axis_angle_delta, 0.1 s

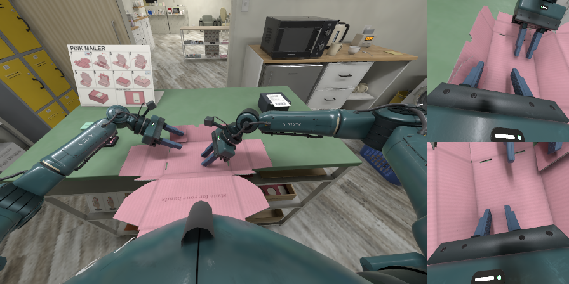R 430 0 878, -1 63 -78, 100 2 1, 30. L 507 94 908, -1 -84 -53, -100 2 0, 60. Base. Head -4 45. Camera 108 -7 1288, 70 -5 -71, -7 -100 0

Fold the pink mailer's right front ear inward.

right position: 0.1 0.0 -1.3; rotation: -0.98 0.08 -0.20 1.0
left position: -2.1 4.0 -0.2; rotation: 0.41 -0.26 0.87 0.1
base: 0.0 0.0 0.0
